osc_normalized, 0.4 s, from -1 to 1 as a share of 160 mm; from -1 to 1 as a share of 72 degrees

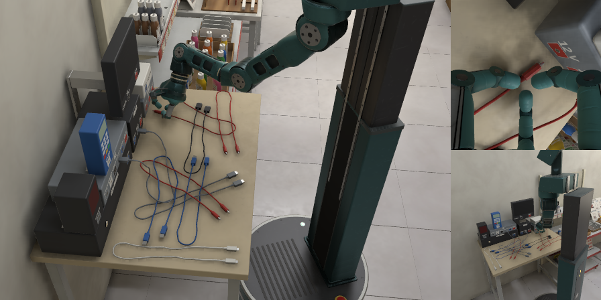R 454 -398 18, 37 -26 -89, -15 -96 22, 17, tips 0 -17 136, 14 8 136, -14 8 137. Base. Camera 654 1071 1220, -21 -69 -69, -96 28 1

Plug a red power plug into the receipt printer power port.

[0.011, -0.002, -0.113, 0.000, 0.000, 0.000, 0.77, 0.000, 0.000, 0.000, 0.000, 0.000, 0.000, 0.000, 0.000, 0.000, 0.000, 0.000, 0.000]
